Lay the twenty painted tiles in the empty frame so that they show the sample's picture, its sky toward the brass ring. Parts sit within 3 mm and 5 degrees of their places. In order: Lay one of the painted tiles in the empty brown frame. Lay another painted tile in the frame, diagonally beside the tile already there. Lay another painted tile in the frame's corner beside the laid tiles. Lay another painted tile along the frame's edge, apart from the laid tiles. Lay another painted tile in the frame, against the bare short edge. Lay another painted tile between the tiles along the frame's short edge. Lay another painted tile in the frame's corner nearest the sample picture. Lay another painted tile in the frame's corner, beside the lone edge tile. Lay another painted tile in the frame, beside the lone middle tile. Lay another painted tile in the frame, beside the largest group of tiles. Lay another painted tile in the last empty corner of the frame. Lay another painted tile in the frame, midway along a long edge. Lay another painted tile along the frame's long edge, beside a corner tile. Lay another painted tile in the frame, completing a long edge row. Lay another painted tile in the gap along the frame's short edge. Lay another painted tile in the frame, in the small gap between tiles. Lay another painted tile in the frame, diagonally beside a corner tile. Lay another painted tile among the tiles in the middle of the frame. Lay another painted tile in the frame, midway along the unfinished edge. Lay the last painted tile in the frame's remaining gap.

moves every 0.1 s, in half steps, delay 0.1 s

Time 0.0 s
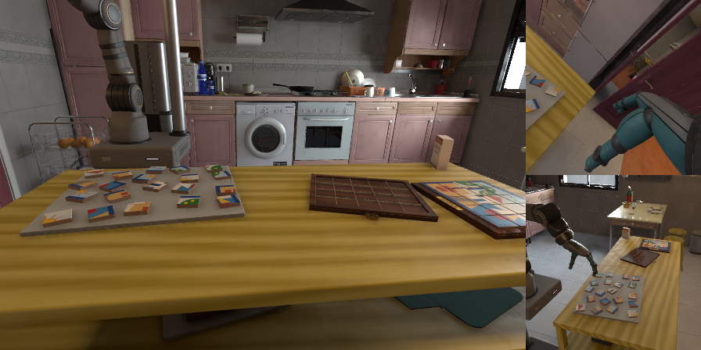C519 R355484404500600500506500400081t513490603i518589604m503590605e373455503

hold
R498512500500498500500t500506501i500494501m500494500
R496532502500494500500t500511501i500489501m500488500
R494564506500488500500t500511501i500488501m500488500
R491590511500482500500t500512500i500489500m500488500
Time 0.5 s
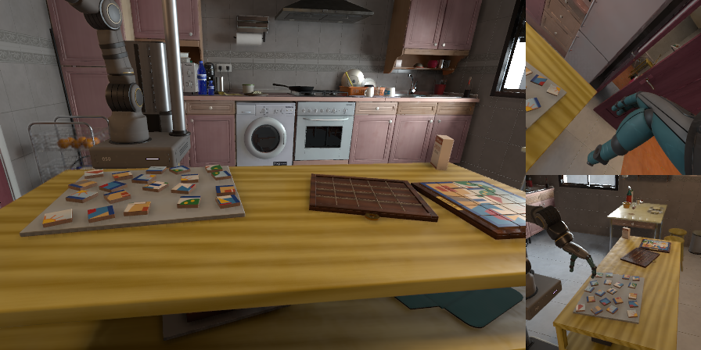C519 R355489404500600500509500400067t513499605i518579606m503580605e373454504

R489612513500478500500t500504500i500498500m500499500
R487622515500478500500t500514500i500492500m500496500
R489628515500476500500t500503500i500497500m500496500
R489628515500476500500t500508500i500496500m500496500
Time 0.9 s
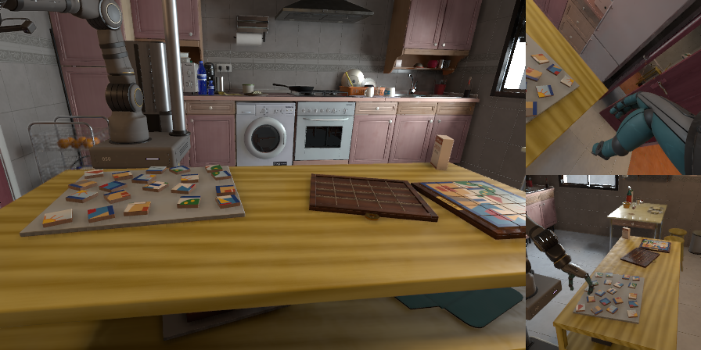C519 R353511407500600500523500403050t513510605i518571606m503574605e372454504

R487630515500476500500t501518497i500489499m500492499
R487630515500476500500t500498500i500501500m500499500
R487622513500476498500i500503500
R489610511498478500500
